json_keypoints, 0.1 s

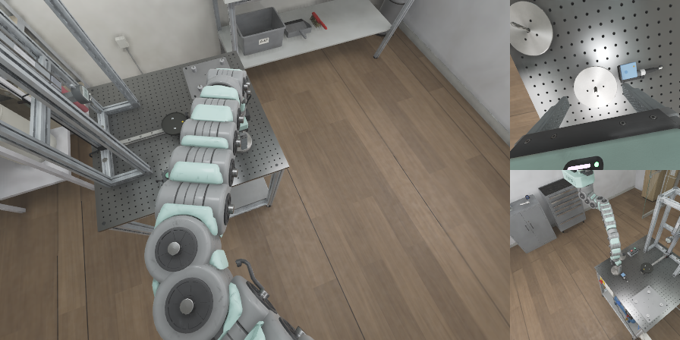R 726 -113 923, 0 0 -100, 100 0 0, 110. Base. Camera 273 -19 1670, 35 -13 -93, -34 -94 0
{"arm": {"points": [725.4, -113.3, 1042.9, 660.5, -113.1, 922.8, 790.5, -113.0, 922.9]}, "base": [0.0, 0.0, 0.000]}

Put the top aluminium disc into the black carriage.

{"arm": {"points": [725.8, -112.4, 1034.9, 660.9, -112.1, 914.9, 790.9, -112.0, 914.9]}, "base": [0.1, 0.0, 0.000]}
